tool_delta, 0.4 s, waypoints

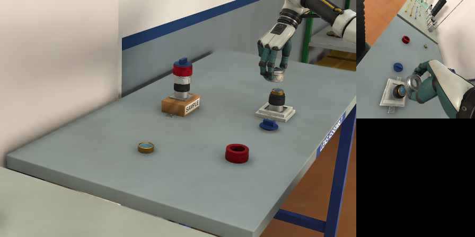R 294 444 1526, -1 100 0, -70 0 -71, 44, tips 16 17 124, 24 76 125, 6 76 125, -10 43 56, -22 41 51. Base. Camera 575, 2 36 93, 100 -4 0

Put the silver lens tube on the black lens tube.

R505482518500501499485t501523495i499488498m500488497r500500500l501500500 B500500500
